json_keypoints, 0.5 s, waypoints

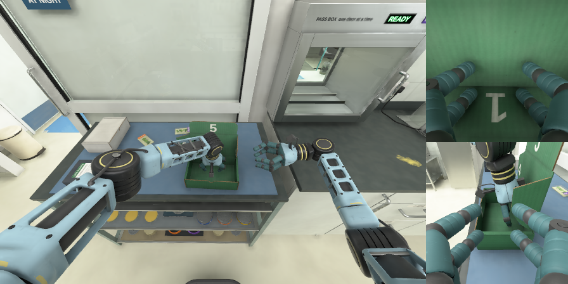R 523 -178 1055, 5 97 -24, 100 -5 0, 34, tips 19 -25 131, 19 25 131, -19 25 131, -19 -25 131. L 587 0 909, 26 -1 -97, 6 100 0, 53, tips 18 37 131, 19 -32 131, -19 -33 131, -19 33 131. Base. Head 0 45. Camera 135 -3 1527, 71 0 -71, 0 -100 0
{"right": {"points": [516.9, -293.9, 1083.9, 495.8, -176.1, 1055.4, 549.9, -178.9, 1055.1], "thumb": [18.5, -25.3, 131.0], "index": [18.6, 25.1, 131.1], "middle": [-18.6, 25.2, 130.6], "ring": [-18.6, -25.2, 131.1]}, "left": {"points": [556.0, 1.0, 1024.7, 589.4, 36.0, 909.0, 585.3, -36.7, 908.8], "thumb": [18.4, 36.6, 131.3], "index": [18.6, -32.5, 130.7], "middle": [-18.6, -33.3, 130.7], "ring": [-18.6, 32.7, 130.7]}, "base": [0.0, 0.0, 0.000], "head": [0.000, 0.784]}

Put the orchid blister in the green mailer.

{"right": {"points": [517.9, -293.3, 1083.4, 496.8, -175.6, 1054.8, 550.7, -178.3, 1054.5], "thumb": [18.7, -25.3, 131.7], "index": [18.6, 25.0, 131.1], "middle": [-18.6, 25.9, 129.8], "ring": [-18.6, -25.5, 131.2]}, "left": {"points": [515.6, 4.2, 1059.4, 549.1, 40.3, 943.7, 544.8, -35.3, 943.6], "thumb": [18.3, 35.7, 131.3], "index": [18.6, -34.6, 131.6], "middle": [-18.6, -34.5, 130.7], "ring": [-18.6, 33.9, 130.8]}, "base": [0.0, 0.1, 0.000], "head": [0.000, 0.783]}
